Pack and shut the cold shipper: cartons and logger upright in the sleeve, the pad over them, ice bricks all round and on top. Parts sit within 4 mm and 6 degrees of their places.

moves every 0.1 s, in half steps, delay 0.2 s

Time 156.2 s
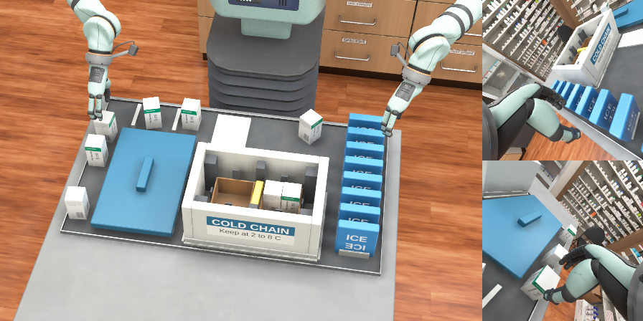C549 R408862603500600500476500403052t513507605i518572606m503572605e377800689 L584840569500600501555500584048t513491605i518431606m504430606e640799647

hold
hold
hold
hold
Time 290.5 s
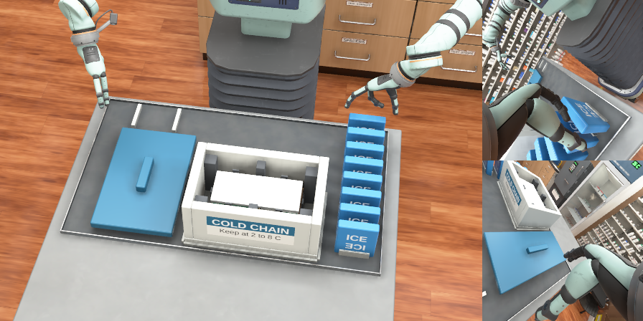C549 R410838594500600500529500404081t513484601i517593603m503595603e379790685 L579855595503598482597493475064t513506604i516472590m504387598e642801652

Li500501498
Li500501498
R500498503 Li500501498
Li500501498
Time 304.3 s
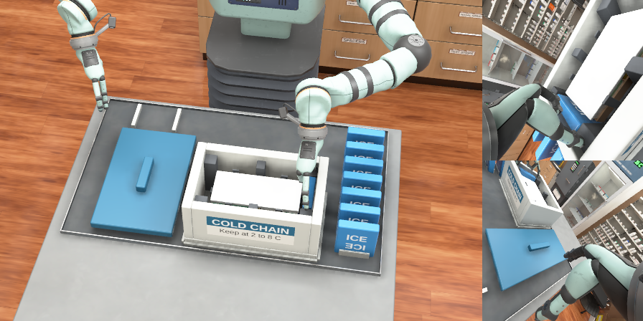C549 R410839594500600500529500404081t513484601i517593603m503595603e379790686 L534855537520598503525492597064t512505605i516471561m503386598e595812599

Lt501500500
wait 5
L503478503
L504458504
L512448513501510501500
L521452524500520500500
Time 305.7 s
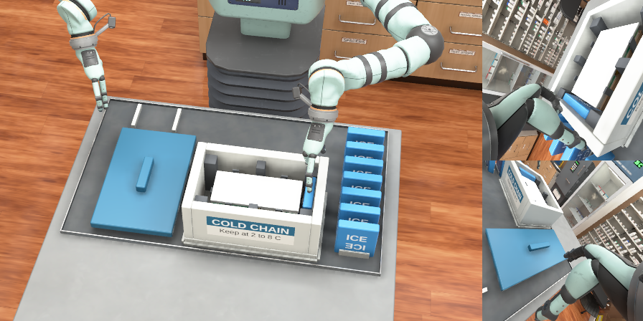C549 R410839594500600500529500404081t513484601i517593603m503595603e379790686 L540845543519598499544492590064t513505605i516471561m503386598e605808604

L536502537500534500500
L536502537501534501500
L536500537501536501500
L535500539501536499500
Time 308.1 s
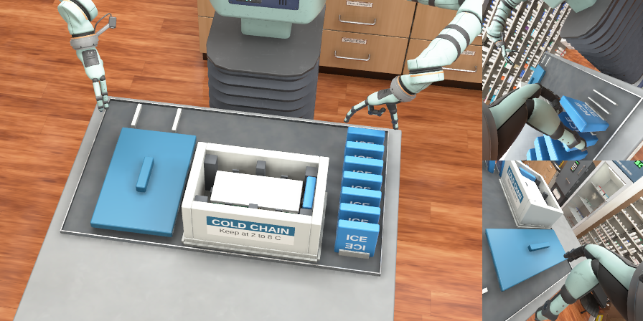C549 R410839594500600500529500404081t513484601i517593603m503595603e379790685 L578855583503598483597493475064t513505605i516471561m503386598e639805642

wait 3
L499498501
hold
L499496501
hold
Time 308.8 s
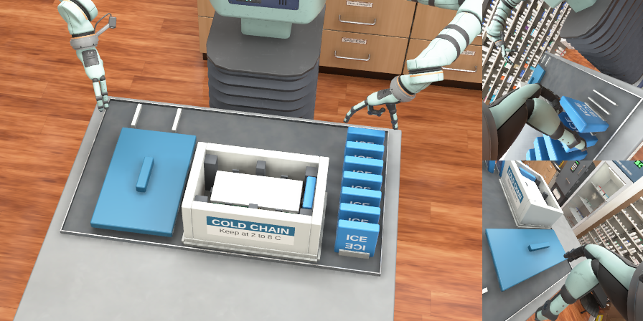C549 R410839594500600500529500404081t513484601i517593603m503595603e379790686 L578856583503598483597493475064t513505605i516471561m503386598e639805642

hold
hold
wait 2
L501514501499502501500
L501532501
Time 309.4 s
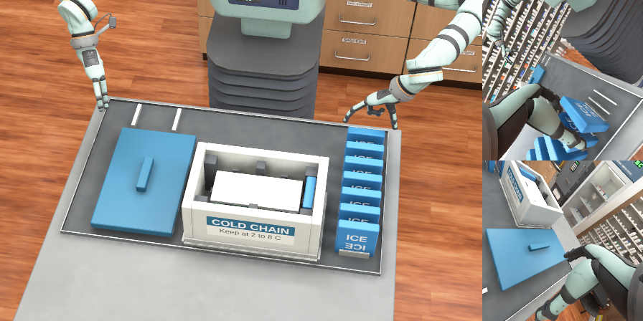C549 R410839594500600500529500404081t513484601i517593603m503595603e379790686 L578855583503598483597493475064t513505605i516471561m503386598e639805642

L501534501
L501528501497500500500
L501516501
hold
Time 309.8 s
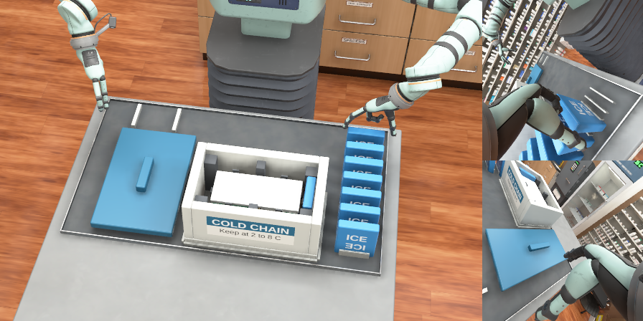C549 R410839594500600500529500404081t513484601i517593603m503595603e379790686 L578863583502598482596493474064t513505605i516471561m503386598e639809642

hold
hold
L500498503
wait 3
Lt501496500m500510506
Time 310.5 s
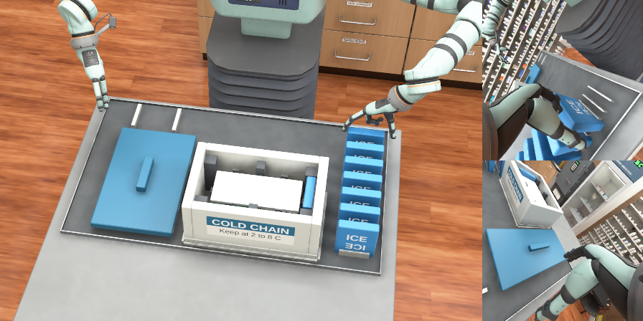C549 R410839594500600500529500404081t513484601i517593603m503595603e379790686 L578863583502598481596493474064t513505605i516471561m503386598e639810642

Lt502486502
Lt502484502m500511506
Lt502484501m500511505
Lt501488500m500511505
Lt501487499
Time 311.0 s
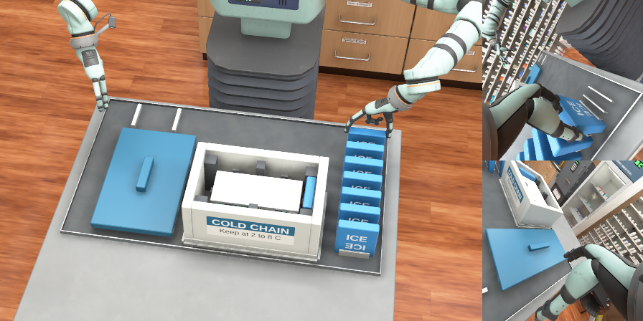C549 R410839594500600500529500404081t513484601i517593603m503595603e379790686 L577863583502598481596493474050t515494606i516471561m503392602e639810642

Lt501485499
Lt500483498
Lt500480498
Lt500478497
Lt500479497m501512505
hold
L500496503
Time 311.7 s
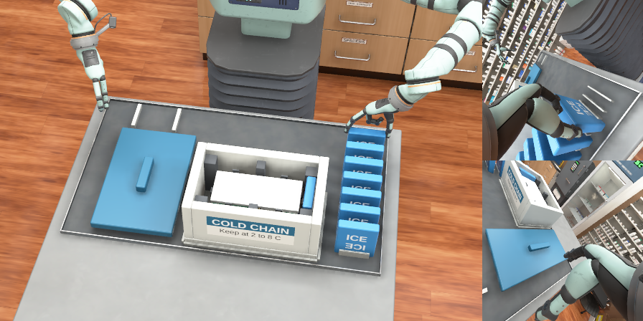C549 R410839594500600500529500404081t513484601i517593603m503595603e379790685 L578863583502598481596493474047t515490606i516471561m502391601e639810642

L499486501
L499472501
L500448503
L500424503
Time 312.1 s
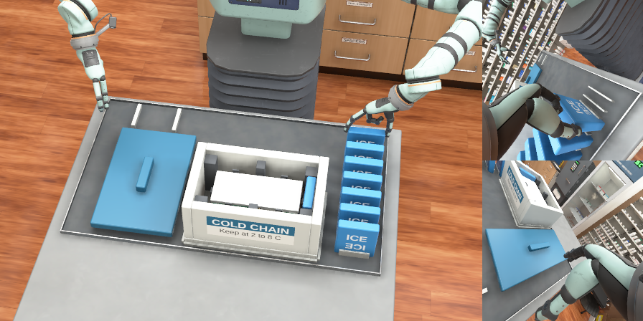C549 R410839594500600500529500404081t513484601i517593603m503595603e379790686 L578861583503598481596493474046t516489606i516471561m502390600e639808642

L497408503
L493402501501498501500
L482404495501492501500
L469410490501484501500
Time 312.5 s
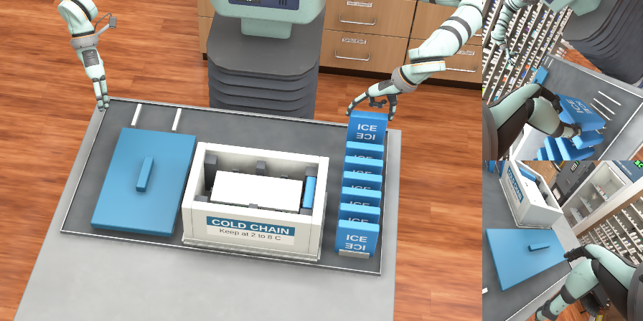C549 R410839594500600500529500404081t513484601i517593603m503595603e379790686 L577843583502598481596493475046t516489606i516471561m502390600e639801642

L451430482501476501500
L436450477503470503500
L426468475503468503500
L422482473503466503500
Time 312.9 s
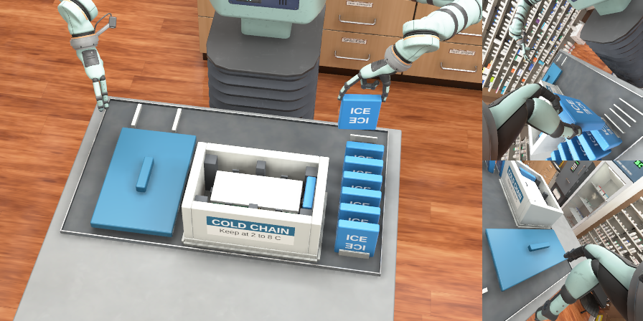C549 R410839594500600500529500404081t513484601i517593603m503595603e379790685 L567828579505598483599494491046t516489606i516471561m502390600e635800634

L422488473503464503500
L423490475503464503500
L423490475501464504500
L422490473501464504500
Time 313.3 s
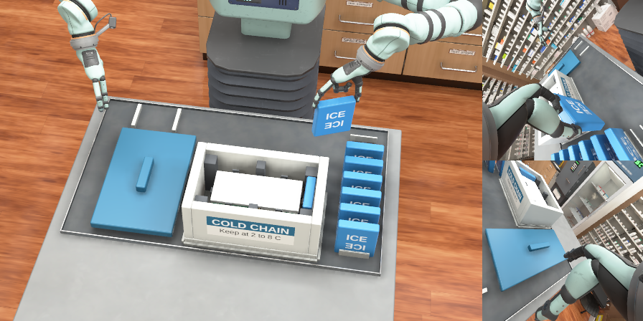C549 R410839594500600500529500404081t513484601i517593603m503595603e379790686 L550825572508599488598494518046t516489606i516471561m502390600e626801621

L422490473500466503500
L422492473500466503500
L424492472501464504500
L424490472501464504500
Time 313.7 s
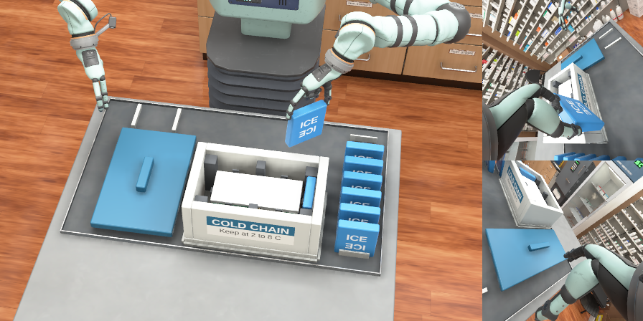C549 R410839594500600500529500404081t513484601i517593603m503595603e379790686 L533824566509599492590495543046t516489606i516471561m502390600e613799610

L425490473501464501500
L425490473501464501500
L425492473501464504500
L425492473501464504500
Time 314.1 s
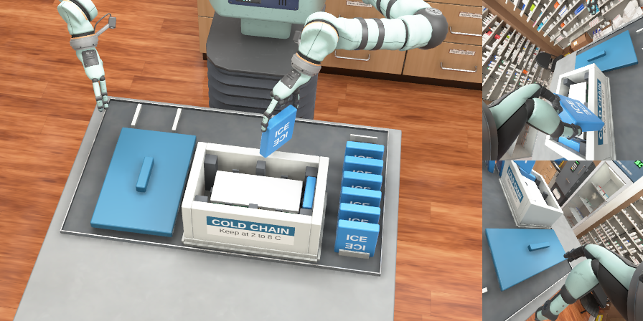C549 R410839594500600500529500404081t513484601i517593603m503595603e379790686 L516822560510599497575495566046t516489606i516471561m502390600e597794601

L426490472500464503500
L425490471500466503500
L425492473503466503500
L428494474503466503500
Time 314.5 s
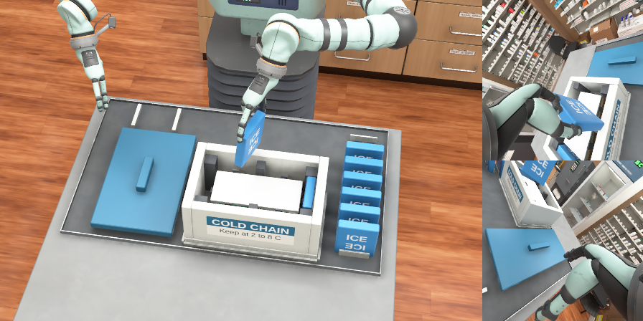C549 R410839594500600500529500404081t513484601i517593603m503595603e379790686 L499820553508600501555495583046t516489606i516471561m502390600e577790597

L433504474500466503500
L442516477499470501500
L456530484500478503500
L472538490500486503500
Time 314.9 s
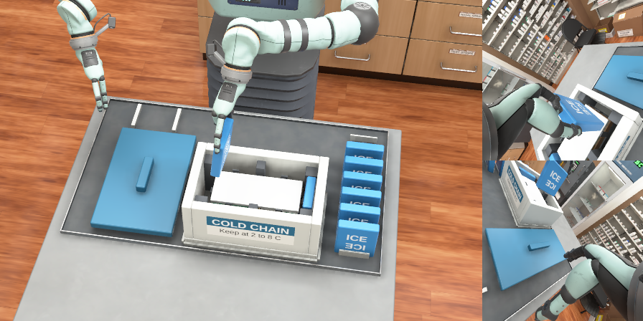C549 R410839594500600500529500404081t513484601i517593603m503595603e379790686 L483822547507600505533493594046t516489606i516471561m502390600e556788598

L488534495499492501500
L499522499
L503508500
L503500503
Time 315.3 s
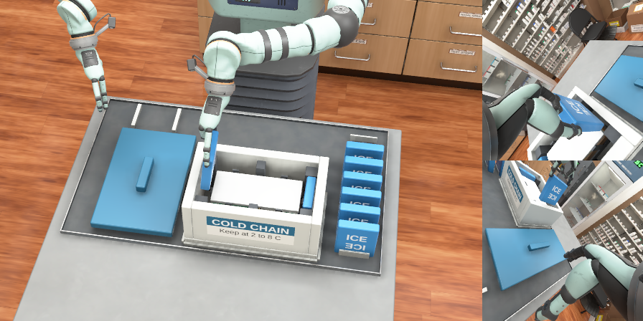C549 R410839594500600500529500404081t513484601i517593603m503595603e379790686 L479829545505600505526493596046t516489606i516471561m502390600e550791598

hold
hold
hold
hold
hold
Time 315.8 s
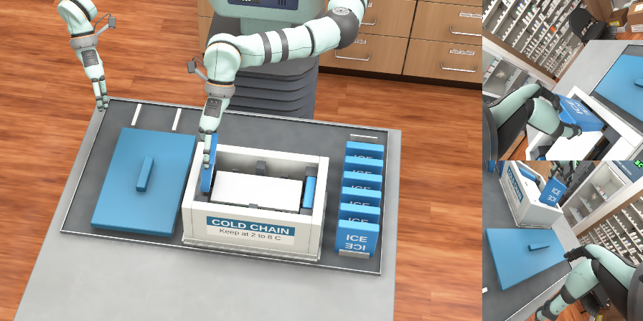C549 R410839594500600500529500404081t513484601i517593603m503595603e379790686 L478829545505600505526494596046t516489606i516471561m502390600e550792598

hold
L506496503
L507496505
hold
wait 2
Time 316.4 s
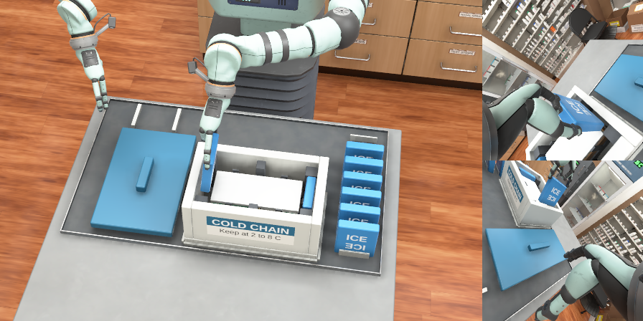C549 R410839594500600500529500404081t513484601i517593603m503595603e379790686 L479830546505600505526494596046t516489606i516471561m502390600e551792598

L503494503
hold
hold
hold
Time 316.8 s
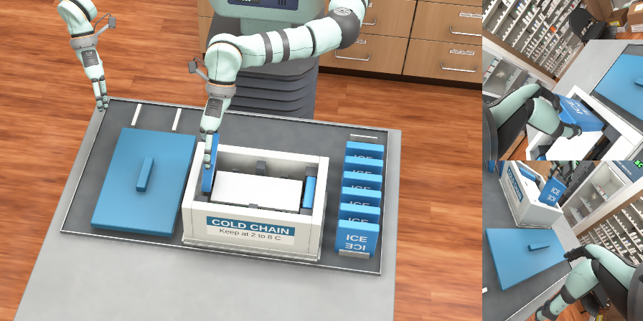C549 R410839594500600500529500404081t513484601i517593603m503595603e379790686 L479829546505600505526494596046t516489606i516471561m502390600e551792598

L494498505497504494500
L487500506496508490500
L486502505496506493500
L488506505
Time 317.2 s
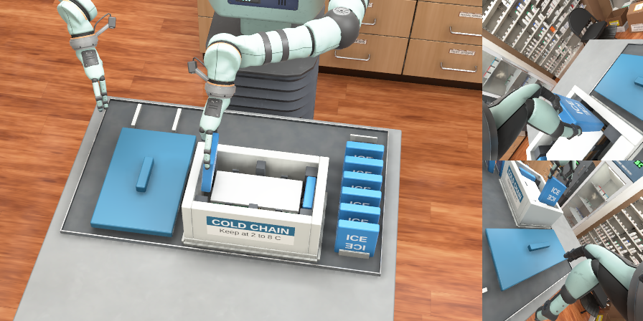C549 R410839594500600500529500404081t513484601i517593603m503595603e379790686 L478830546508600504528493596046t516489606i516471561m502390600e548792599

L491512505
L496518504
L498528504
L501538504
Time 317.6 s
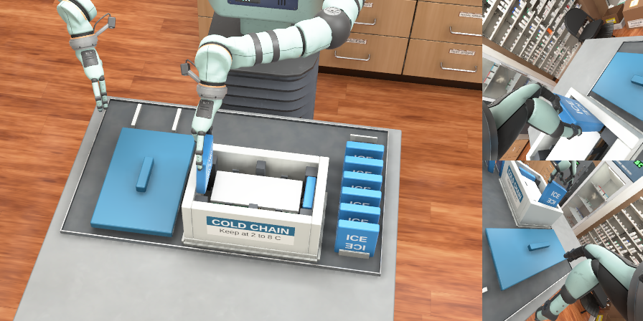C549 R410839594500600500529500404081t513484601i517593603m503595603e379790686 L475833546511599503530494595046t516489606i516471561m502390600e546793599

L503536503
L503532503499500499500
L503532503499500496500
L503532503499500496500
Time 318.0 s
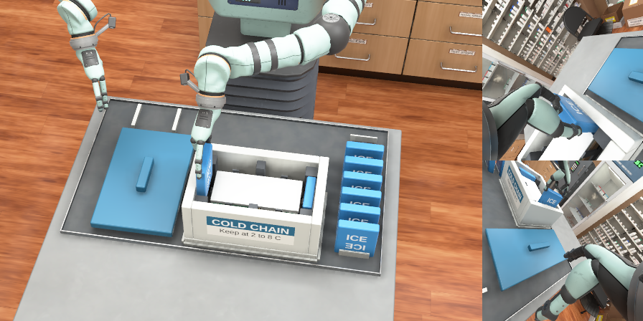C549 R410839594500600500529500404081t513484601i517593603m503595603e379790686 L475840546511599503530494595046t516489606i516471561m502390600e546797598

L501534504497500494500
L500532503499500493500
L500524503499500490500
L500518503496500487500
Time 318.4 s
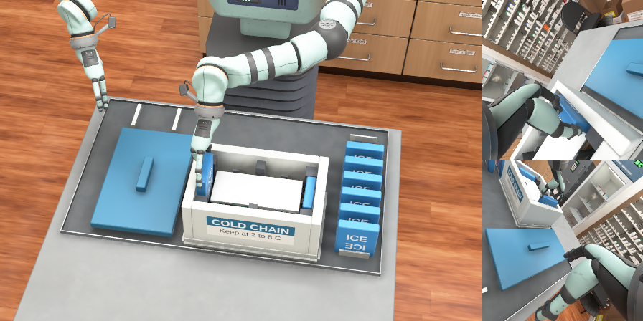C549 R410839594500600500529500404081t513484601i517593603m503595603e379790686 L474850546515599502529493595046t516489606i516471561m502390600e543802599

L500512503498500491500
L501506504
L506502503
hold
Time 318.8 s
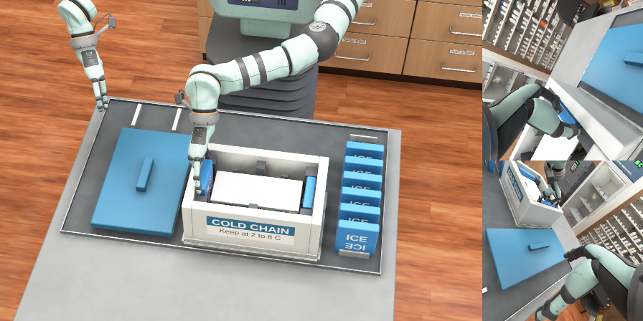C549 R410839594500600500529500404081t513484601i517593603m503595603e379790686 L474854546522597502529492595046t516489606i516471561m502390600e540804600

L503496503
hold
hold
hold
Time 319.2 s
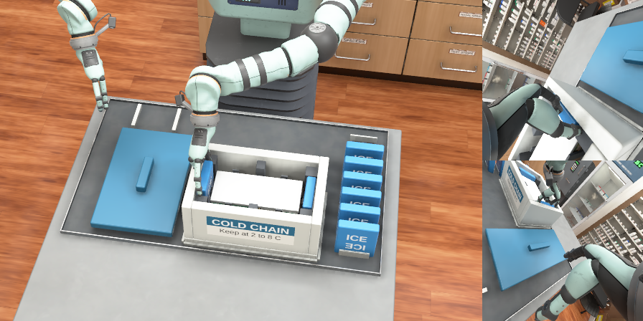C549 R410839594500600500529500404081t513484601i517593603m503595603e379790686 L474855547522598502529492595046t516489606i516471561m502390600e540804600

Lt496513499m500495498
Lt495515499m500494497
Lt495520497m500492495
L504498502t496516497m500498498
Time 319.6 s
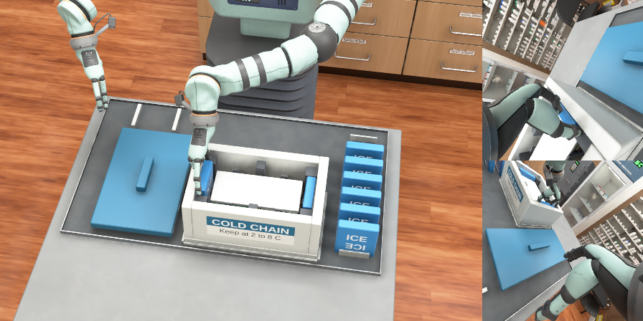C549 R410839594500600500529500404081t513484601i517593603m503595603e379790686 L474855547522598501529492595055t513496606i516471561m502386599e540804600

Lt498508498m501501500
Lt499500500
Lt500496501m501503501
hold
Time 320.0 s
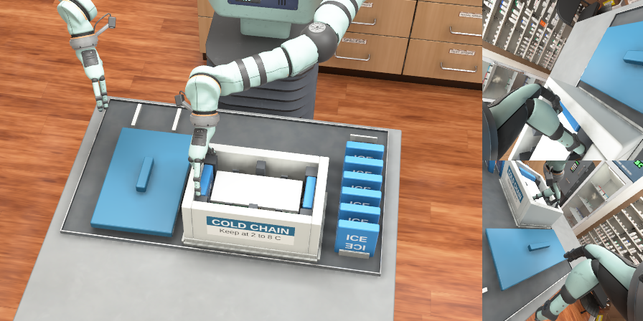C549 R410839594500600500529500404081t513484601i517593603m503595603e379790686 L474855546522598501529492595069t510509603i516471561m502385597e540804600

L503496503
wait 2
L503474503
L508452503499502499500
L531448510497512497500
L554456518496522498500
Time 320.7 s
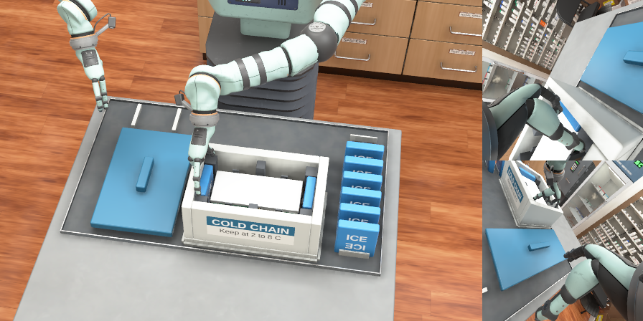C549 R410839594500600500529500404081t513484601i517593603m503595603e379790686 L474851546522598501529492595064t510505605i516471561m503387598e540802600

L577474522494530497500e605478476
R506496500500500500500 L588492523495536494500
R504496502 L589500524495538494500
L588502526496536496500
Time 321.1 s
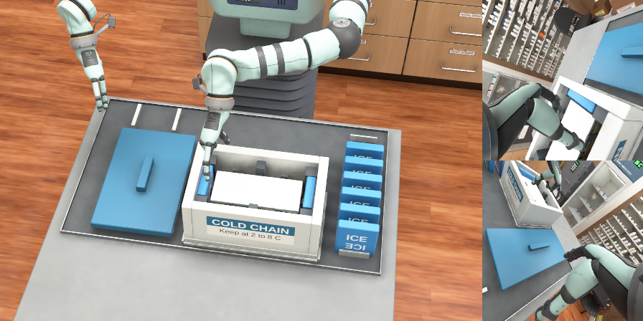C549 R410839594500600500529500404081t513484601i517593603m503595603e379790686 L487844550524597493546495589064t510505605i516471561m503387598e562797595

L588502526496536496500
L588502526495538494500
L588504526495538494500
L589502524495536494500
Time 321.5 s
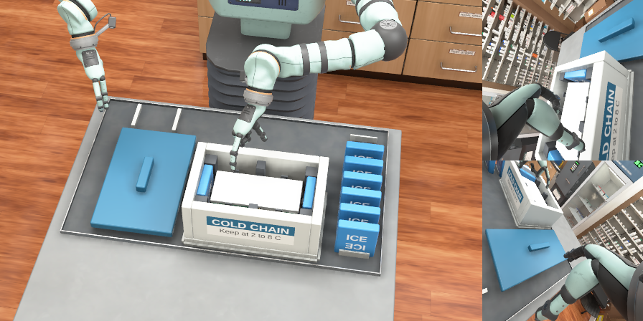C549 R410839594500600500529500404081t513484601i517593603m503595603e379790686 L505845554524595481569497573064t510505605i516471561m503387598e587799597

L589504524495536494500
L589504524495538494500
L589502524495538494500
L589502524496538496500
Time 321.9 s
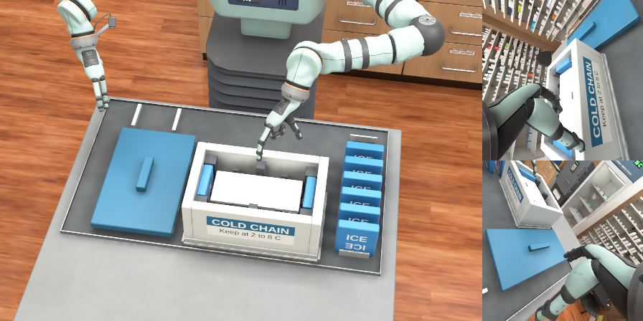C549 R410839594500600500529500404081t513484601i517593603m503595603e379790686 L524846559521593470586497551064t510505605i516471561m503387598e609801606

L591504523494538497500
L591504523493536495500
L589502524495536494500
L589502524495538494500
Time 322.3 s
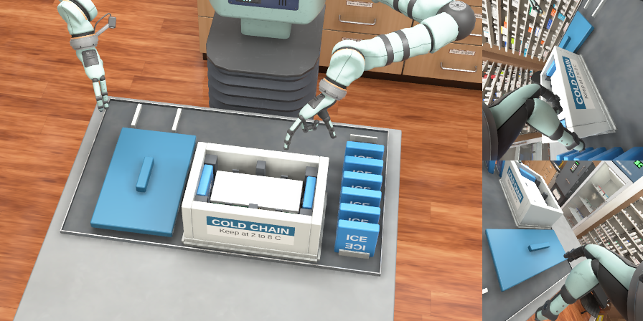C549 R410839594500600500529500404081t513484601i517593603m503595603e379790686 L543847564514591461597496525064t510505605i516471561m503387598e626800621

L588504523493538495500
L588504523493536495500
L585510523495534494500
L577518520496532496500
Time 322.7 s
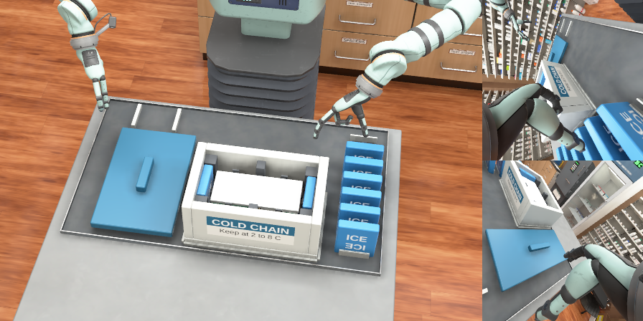C549 R410839594500600500529500404081t513484601i517593603m503595603e379790686 L562848569505588453600493498064t510505605i516471561m503387598e636796638

L552528513497522497500
L524534505499510499500
L508522503
hold
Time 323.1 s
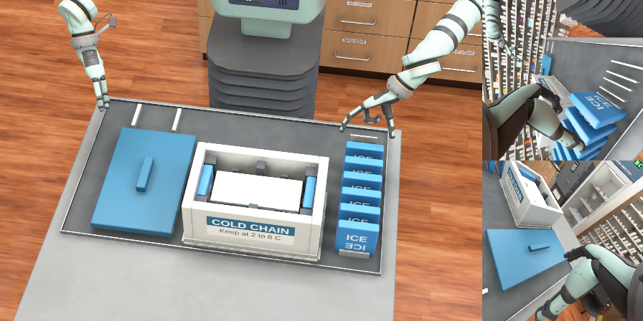C549 R410839594500600500529500404081t513484601i517593603m503595603e379790685 L575853572498587450597490478064t510505605i516471561m503387598e639795644

L500498503
hold
hold
hold
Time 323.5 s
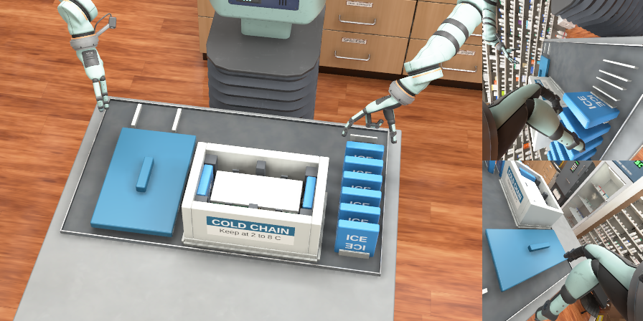C549 R410839594500600500529500404081t513484601i517593603m503595603e379790686 L576855572498587450597490478064t510505605i516471561m503387598e639795644

L499498501
L497498500
hold
hold
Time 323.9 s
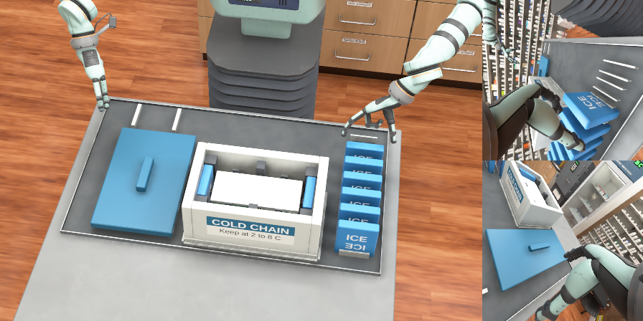C549 R410839594500600500529500404081t513484601i517593603m503595603e379790685 L575855572498587450597490478064t510505605i516471561m503387598e639795644

hold
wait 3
L503516503
L503532503499502499500
L504534502
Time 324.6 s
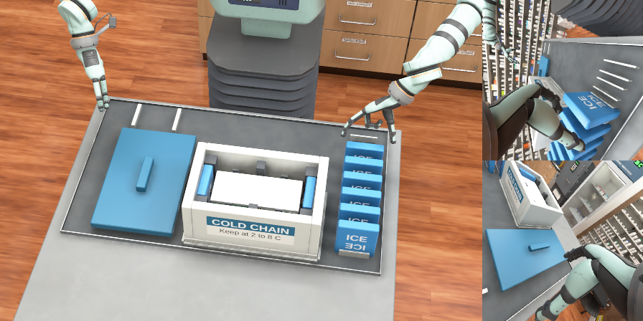C549 R410839594500600500529500404081t513484601i517593603m503595603e379790686 L575857572498587450597490478064t510505605i516471561m503387598e639796643

L504528502
L503516503
hold
L500498503
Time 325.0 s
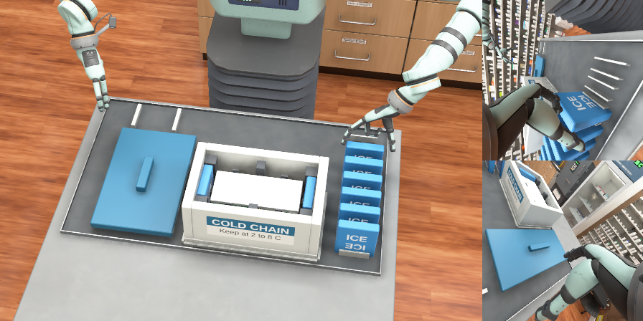C549 R410839594500600500529500404081t513484601i517593603m503595603e379790685 L576864572498586450597489477064t510505605i516471561m503387598e639799642

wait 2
Lt501495500m500510505
Lt502485502
Lt502483502m500511505
Lt502484501m501511505
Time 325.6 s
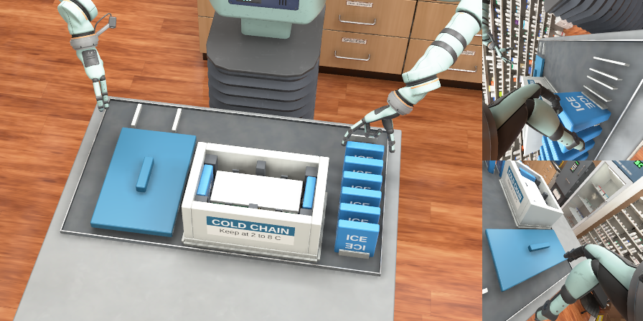C549 R410839594500600500529500404081t513484601i517593603m503595603e379790686 L576864572498586450597489477056t511500605i516471561m503392600e639799642

Lt502486500m501511505
Lt502485499m501511504
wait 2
Lt501487499m501512505
hold
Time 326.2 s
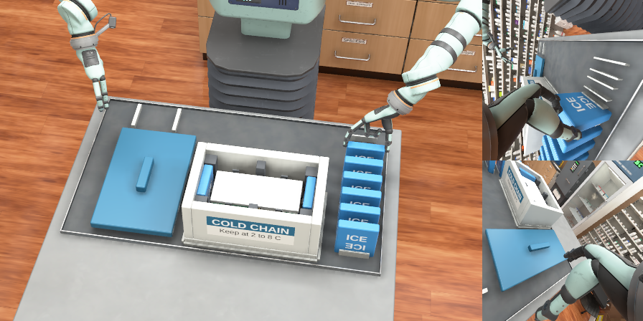C549 R410839594500600500529500404081t513484601i517593603m503595603e379790685 L576864572498586450597489477048t513492606i516471561m503392601e639799642

hold
L501486501
L501470501
L500444503
L500420503
L496402501
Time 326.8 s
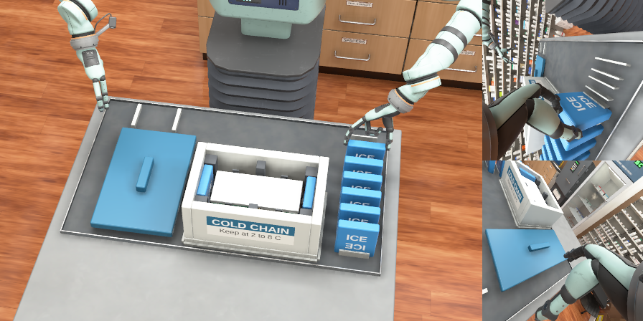C549 R410839594500600500529500404081t513484601i517593603m503595603e379790686 L576860572498586450597489477048t514492606i516471561m503393601e639796644

L492394497
L479396489499500501500e491478490
L463406482e486492470
L443424473499500501500e477506445
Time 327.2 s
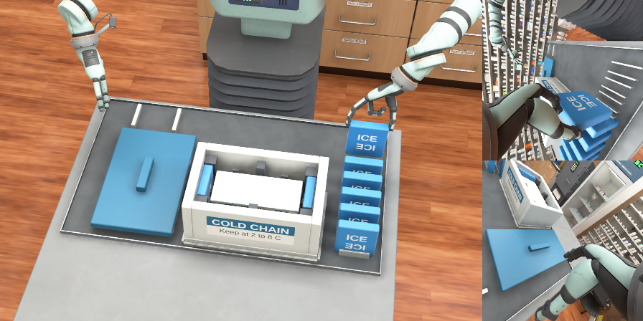C549 R410839594500600500529500404081t513484601i517593603m503595603e379790686 L575839571498586450597489477048t514492606i516471561m503393601e638790644

L427444464496500501500
L415464456
L408480454496498501500
L405490454494498503500
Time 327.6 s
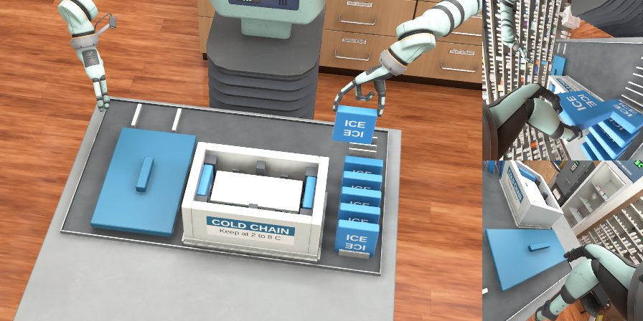C549 R410839594500600500529500404081t513484601i517593603m503595603e379790685 L561824564498585448597489477048t515492606i516471561m503393601e631792629

L403494452494500503500
L403498452494500503500
L405498454494500503500
L405498454494500503500
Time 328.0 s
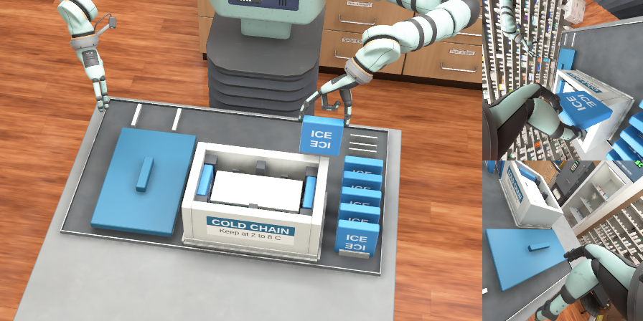C549 R410839594500600500529500404081t513484601i517593603m503595603e379790686 L540823552498584446597489478048t515492606i516471561m503393601e616795612

L403498452494500503500e411502449
L403498452494500503500
L406498453494500503500
L410504454493500501500
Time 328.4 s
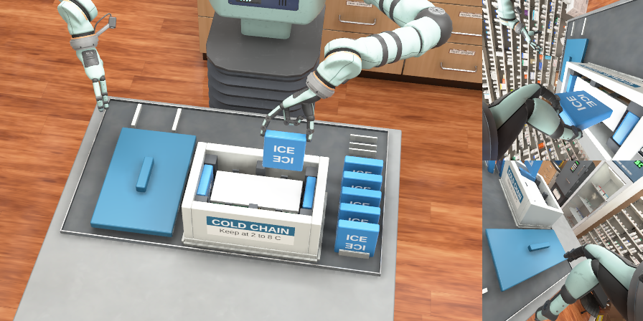C549 R410839594500600500529500404081t513484601i517593603m503595603e379790686 L519823541497583444597489479048t515492606i516471561m503393601e596796600

L415508456
L431516465494500503500
L450524475
L474524486
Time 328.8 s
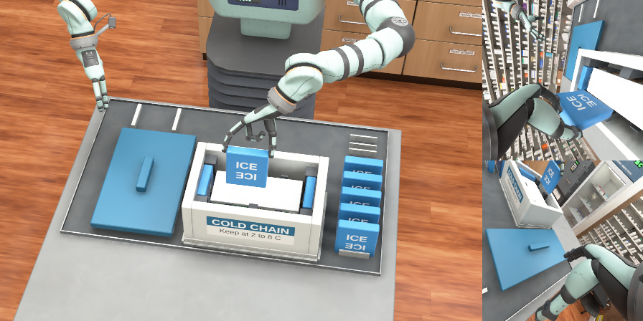C549 R410839594500600500529500404081t513484601i517593603m503595603e379790686 L499825531497581442597489479048t515492606i516471561m503393601e575798595

L493520495
L503510500
hold
hold
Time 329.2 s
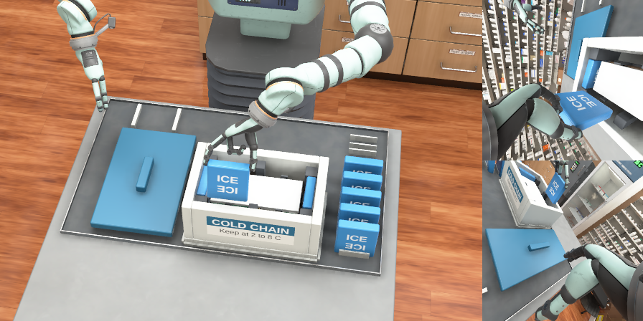C549 R410839594500600500529500404081t513484601i517593603m503595603e379790686 L493830527497581441597489479048t515492606i516471561m503393601e571801595

hold
hold
hold
hold
